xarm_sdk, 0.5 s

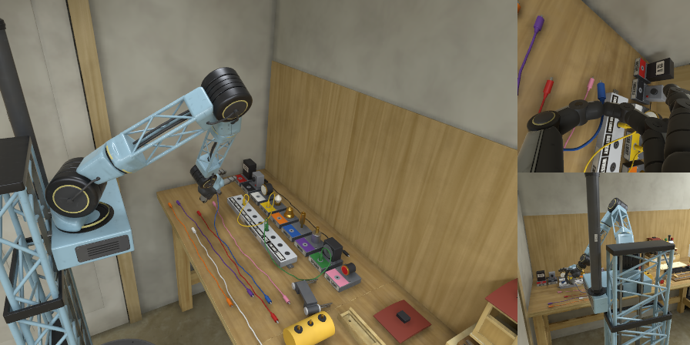R 589 316 124, 38 60 -70, 79 18 58, 0, tips 0 -11 158, 30 101 173, 0 7 161, -30 110 169. Base. Camera 112 -981 973, 42 77 -47, 89 -46 5
arm.set_servo_cartesian([589.1, 316.2, 123.5, 140.6, -24.1, 121.5])
arm.set_gripper_position(0)
arm.move_thumb(0.0, -11.5, 158.4)
arm.move_index(30.3, 101.0, 173.5)
arm.move_middle(0.0, 6.6, 161.4)
arm.move_ring(-30.3, 110.2, 168.7)
base.move(0.0, 0.0, 0.0)

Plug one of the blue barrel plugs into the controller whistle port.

arm.set_servo_cartesian([610.0, 289.8, 135.9, 137.1, -6.1, 135.0])
arm.move_thumb(0.0, 5.6, 146.4)
arm.move_index(30.3, 101.8, 172.6)
arm.move_middle(0.0, -21.8, 139.9)
arm.move_ring(-30.3, 112.3, 166.8)
base.move(0.1, 0.0, 0.0)
